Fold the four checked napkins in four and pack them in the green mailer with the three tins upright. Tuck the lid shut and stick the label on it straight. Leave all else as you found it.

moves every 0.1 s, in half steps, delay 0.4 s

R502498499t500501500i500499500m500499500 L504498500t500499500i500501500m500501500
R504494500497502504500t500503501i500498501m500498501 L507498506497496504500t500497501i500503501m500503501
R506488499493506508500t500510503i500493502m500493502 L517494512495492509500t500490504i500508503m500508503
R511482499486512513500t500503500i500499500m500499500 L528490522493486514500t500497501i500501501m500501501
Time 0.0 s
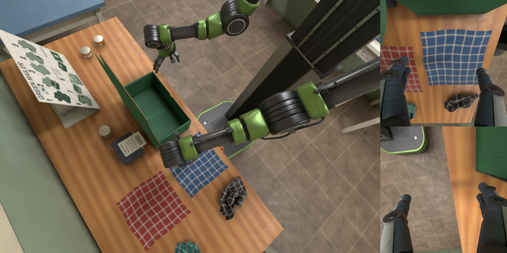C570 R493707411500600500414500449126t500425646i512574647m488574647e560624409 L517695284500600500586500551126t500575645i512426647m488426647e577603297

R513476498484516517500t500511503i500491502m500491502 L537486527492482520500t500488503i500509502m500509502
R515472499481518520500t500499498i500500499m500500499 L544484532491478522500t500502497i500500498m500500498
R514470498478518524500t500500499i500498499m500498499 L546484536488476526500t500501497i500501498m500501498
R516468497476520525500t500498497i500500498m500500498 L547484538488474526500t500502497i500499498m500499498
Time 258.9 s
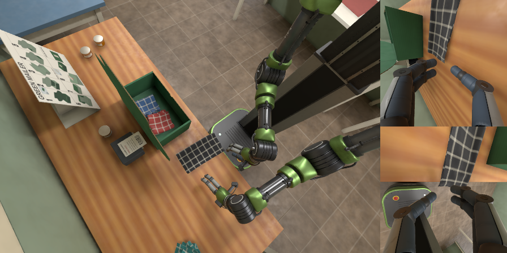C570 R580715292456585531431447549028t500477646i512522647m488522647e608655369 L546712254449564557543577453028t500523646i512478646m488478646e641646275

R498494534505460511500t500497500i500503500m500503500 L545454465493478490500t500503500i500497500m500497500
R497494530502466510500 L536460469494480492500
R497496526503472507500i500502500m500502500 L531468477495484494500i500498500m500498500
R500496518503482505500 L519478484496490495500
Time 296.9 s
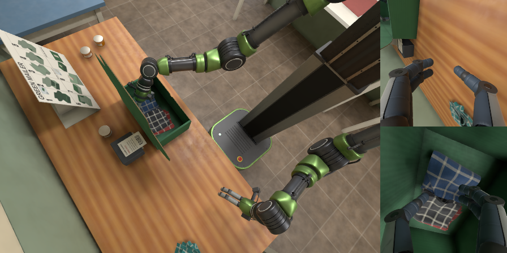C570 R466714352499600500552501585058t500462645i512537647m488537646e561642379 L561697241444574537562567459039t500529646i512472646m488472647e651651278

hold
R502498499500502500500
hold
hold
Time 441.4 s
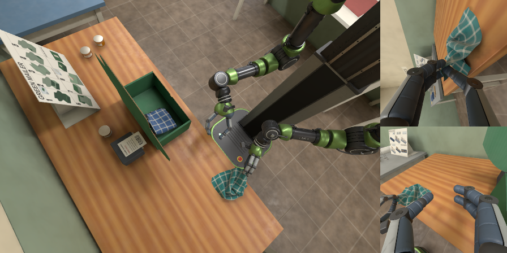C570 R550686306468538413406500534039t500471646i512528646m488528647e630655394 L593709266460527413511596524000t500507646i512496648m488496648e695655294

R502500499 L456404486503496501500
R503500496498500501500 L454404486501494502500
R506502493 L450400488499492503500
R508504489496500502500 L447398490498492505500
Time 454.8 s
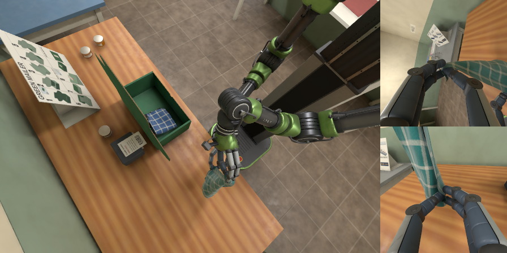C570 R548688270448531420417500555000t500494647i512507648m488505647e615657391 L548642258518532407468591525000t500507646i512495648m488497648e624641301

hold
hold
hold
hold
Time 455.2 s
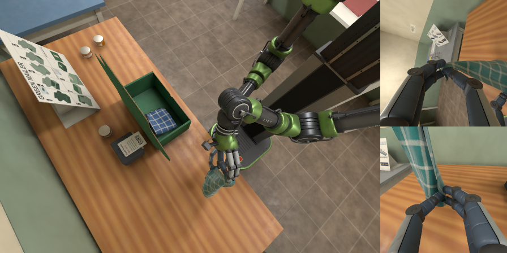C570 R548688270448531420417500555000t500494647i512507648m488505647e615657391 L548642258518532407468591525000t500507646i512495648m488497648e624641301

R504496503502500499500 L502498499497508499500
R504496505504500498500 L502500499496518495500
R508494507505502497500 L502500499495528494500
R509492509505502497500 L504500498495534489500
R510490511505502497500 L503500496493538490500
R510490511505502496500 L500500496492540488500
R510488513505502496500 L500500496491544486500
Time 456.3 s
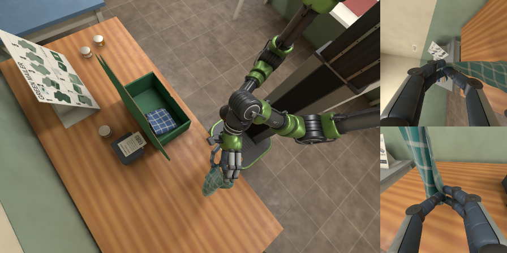C570 R549687272448536423417500556000t500494647i512507648m488505647e617657393 L547642257491526404484595528000t500507646i512496648m488497648e634646301

R515488513508502494500 L501500493491546486500
R514488511508504494500 L499500494495544489500
R514488511508504494500 L499502494498544490500
R516488510508504494500 L499502494500542491500
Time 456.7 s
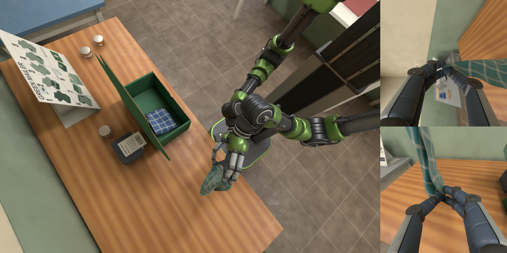C570 R551685274448540425418500557000t500494647i512507648m488505647e618656395 L546643256467524409499597525000t500507646i512496648m488496648e642650299

R517488512508504494500 L499504494501544493500
R519488511510504493500 L497504495504544494500
R519488511510506493500 L497506495504544494500
R519488511510506493500 L495504494504542494500
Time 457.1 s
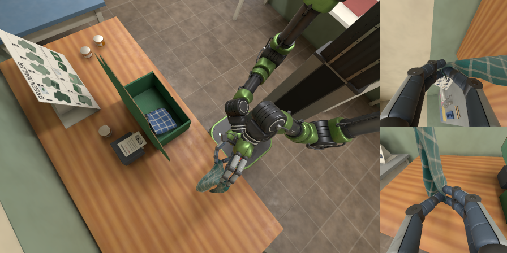C570 R553683276448546428419500559000t500494647i512507648m488505647e619656397 L545643255446525419512597522000t500507646i512496648m488496648e649653297

R519488513509506491500 L497506493504542494500
R519488513511506490500 L497506495504544494500
R519488513511506490500 L497508495504544494500
R519486513512506492500 L498508496504544494500
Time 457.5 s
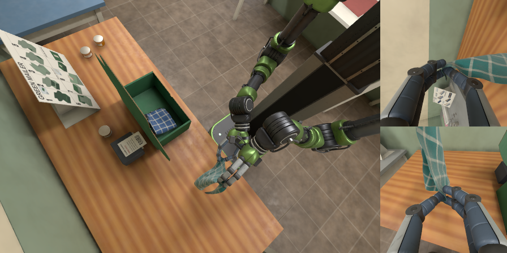C570 R556682278448552432421500561000t500494647i512507648m488505647e619656398 L544644254429529436521596520000t500507646i512496648m488496648e654654295

R520486515511506490500 L498508496504542494500
R522484514513506490500 L499510498501542493500
R522484514513506490500 L499510498501544493500
R522482514513506490500 L499512498501544493500
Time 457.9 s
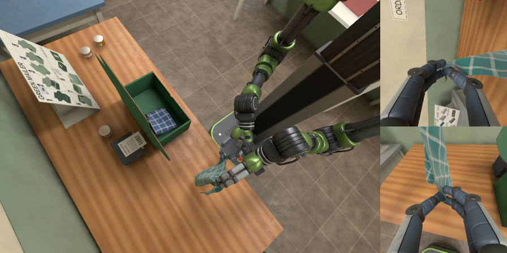C570 R559680280448558437423500564000t500494647i512507648m488505647e619656400 L543646254416533456529595515000t500507646i512496648m488496648e657655293

R524482513513506490500 L501510497502544495500
R523480511514506487500 L500512500500544496500
R526478512514508487500 L500512500499544494500
R527478510514508487500 L500514500499546494500
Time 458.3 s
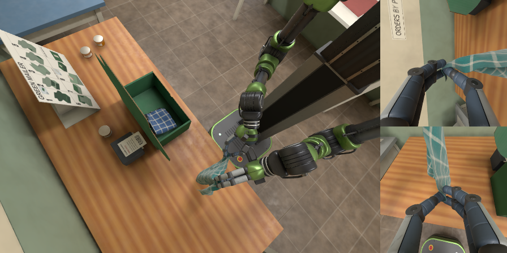C570 R562678283450566444425500566000t500494647i512507648m488505647e619656400 L542648254410537478536593508000t500507646i512496648m488496648e656654290

R527478511514508487500 L500516500499546494500
R527480510516506486500 L498516501500544496500
R525480510516506486500 L498518501499542494500
R524482509516508486500 L496518502499542494500
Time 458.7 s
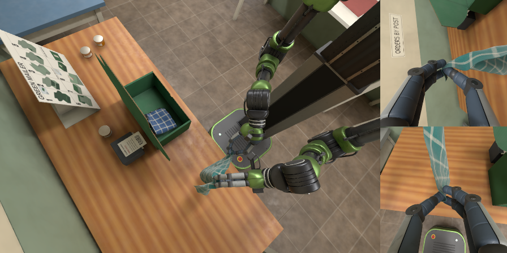C570 R566675285453573451428500569000t500494647i512507648m488505647e617656399 L542650254408540502540592499000t500507646i512496648m488496648e654654286

R523482507517508485500 L496518502499542494500
R522484505519510489500 L497520504497542495500
R521484503523512492500 L497524504497542495500
R523486502526514494500 L498528505497544495500
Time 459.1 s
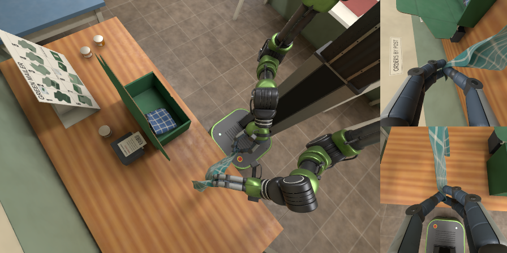C570 R570672286457581459431500572000t500494647i512507648m488505647e615657396 L541653255413543524541590488000t500507646i512496648m488496648e650652282

R523486502528514493500 L499530507497544495500
R522488500531514494500 L499532507496544495500
R520488500530512493500 L499532507496542497500
R518490500528512493500 L497530508496540497500
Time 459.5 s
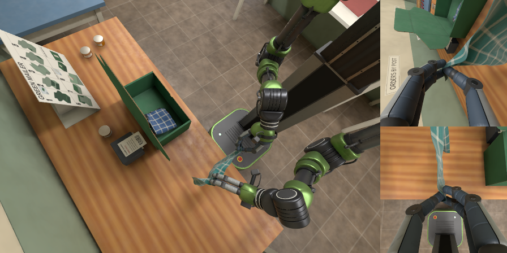C570 R574670287460587472436495576000t500494647i512507648m488504647e612657389 L541658255423546544540589477000t500507646i512496648m488496648e644649277

R517490499524512495500 L497528508496536497500
R515492499521510497500 L499524507496530497500
R513492500516508497500 L501518506498522496500
L500510504499514498500
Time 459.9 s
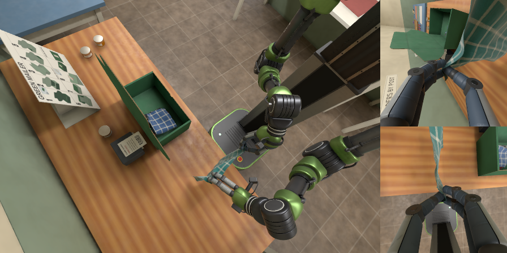C570 R577668287462592490441484579000t500494647i512507648m488504647e609657379 L540663257437548561534588466000t500507646i512496648m488496648e639646273

R505496502506502499500 L502504504
hold
hold
hold
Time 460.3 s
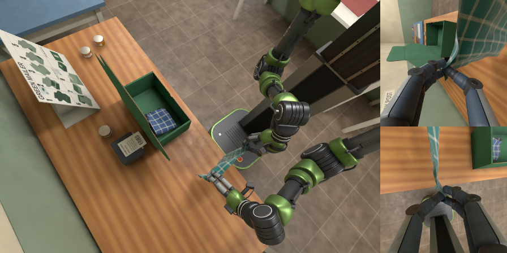C570 R579667287464593502445477580000t500494647i512507648m488504647e608656372 L540667258448550569530587461000t500507646i512496648m488496648e635643271

hold
hold
R499500503 L499498503
R500500504
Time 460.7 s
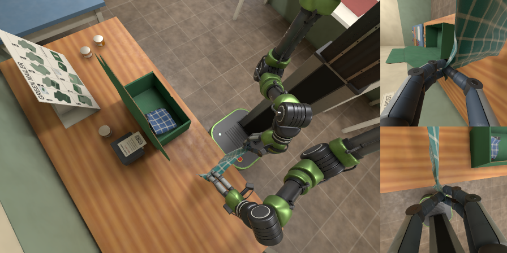C570 R579667287464593503445476580000t500494647i512507648m488504647e607656371 L540667258448550570530587460000t500507646i512496648m488496648e635643271

hold
hold
R501500502
hold
hold
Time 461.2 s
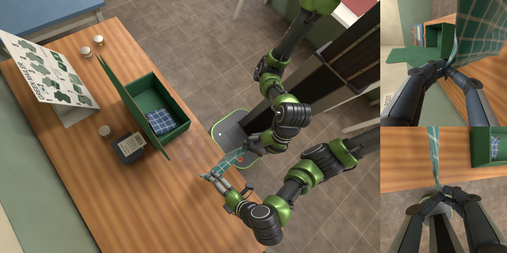C570 R579667287464593503445476580000t500494647i512507648m488504647e608656371 L540667258448550570530587460000t500507646i512496648m488496648e635643271

R509504487 L507504488
R518508474 L516508473
R523514465 L520514464
R521518466 L520518464
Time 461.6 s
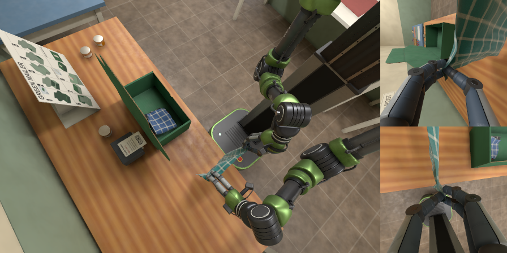C570 R579667288464593503445476580000t500494647i512507648m488504647e608656371 L540667258448550570530587460000t500507646i512496648m488496648e635643271

R513520481 L511520481
R504522498 L503522496
R493522514502502499500 L493522514
R487522524504502498500 L488522526
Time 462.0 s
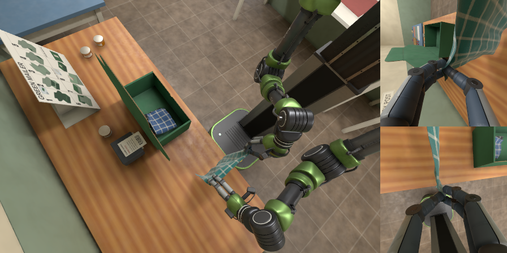C570 R582669283464593503445476580000t500494647i512507648m488504647e608655369 L543669253448550570530587460000t500507646i512496648m488496648e636643269

R481518531505502497500 L482518533
R478516537505500497500 L479516539
R475514545505500497500 L475514545
R471514551506500499500 L471512551
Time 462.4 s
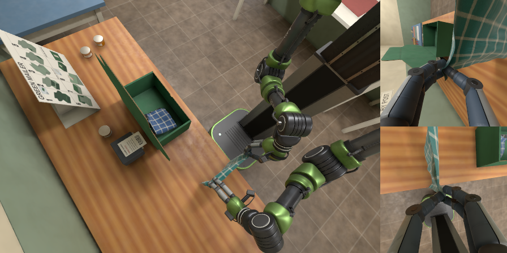C570 R582673283464593505445475580000t500494647i512507648m488504647e608656370 L542673253448550570530587460000t500507646i512496648m488496648e636643270

R470512554508502498500 L470512554
R469512552508502498500 L470512554
R471516547508502498500 L472516549
R475522541508502498500 L475520541
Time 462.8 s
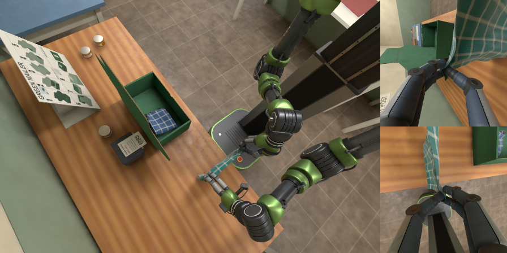C570 R577676290465593508445473579000t500494647i512507648m488504647e608656375 L538676260448550570530587460000t500507646i512496648m488496648e635643273

R478526537508502498500 L478524537
R480528534509502500500 L480528534
R481532531509502500500 L480530534
R481534531509502500500 L481532531
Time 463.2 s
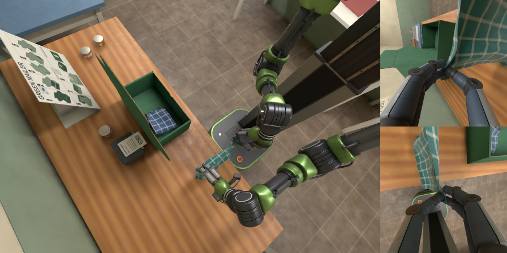C570 R572679298466593512445470578000t500494647i512507648m488504647e608657379 L533679268448550570530587460000t500507646i512496648m488496648e633643275

R481534529508502498500 L481534529
R481534529508502498500 L481534529
R481534529508500498500 L481536529
R479536530509500500500 L481536531
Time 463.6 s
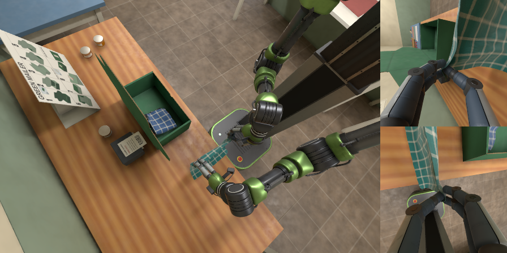C570 R569684303467593517446466577000t500494647i512507648m488504647e609657382 L529684273448550570530587460000t500507646i512496648m488496648e632643277

R480538532509502500500 L480538532
R478540533509502500500 L479538534
R478540533511502499500 L479538534
R479540530510502498500 L478538533
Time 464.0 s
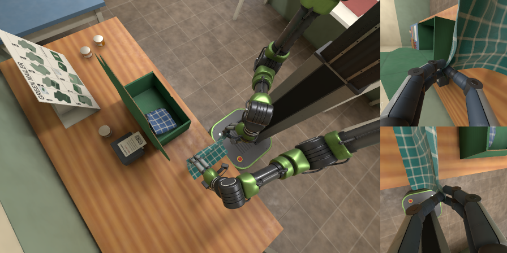C570 R565690308468592522446463576000t500494647i512507648m488504647e610657384 L526690278448550570530587460000t500507646i512496648m488496648e630642279

R481538529508502498500 L481536529
R482534526508502498500 L482534526
R484528523 L486528522
R489522519504500500500 L489522519
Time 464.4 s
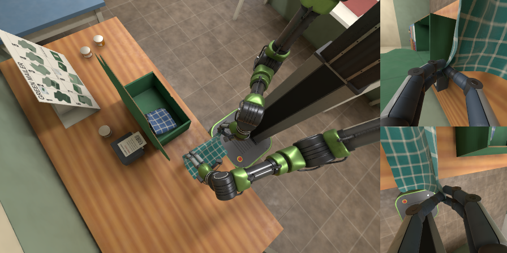C570 R561697313469591528447459574000t500494647i512507648m488504647e610657385 L522696284448550570530587460000t500507646i512496648m488496648e626640280

R494514512503500501500
R498506505503500501500
L501500502
hold
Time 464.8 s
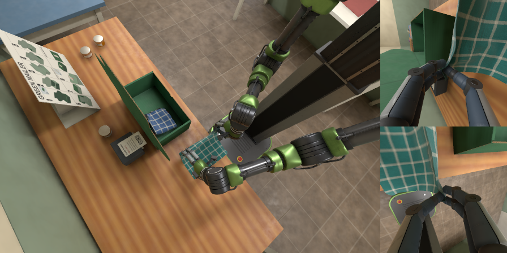C570 R558702317470590531447457573000t500494647i512507648m488504647e611657386 L519702288448550570530587460000t500507646i512496648m488496648e623638281

hold
hold
hold
hold
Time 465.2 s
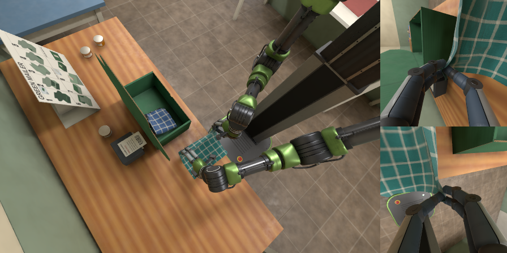C570 R558703318470590532447456573000t500494647i512507648m488504647e611657386 L518703288448550570530587460000t500507646i512496648m488496648e622638281

R503498501
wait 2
R509504491 L509502491
R515510484 L515508484497500499500
R521516475503500501500 L521514475
R524518471 L524518471
R528520465504500500500 L528522467497500499500
R529524464 L529524464496500497500
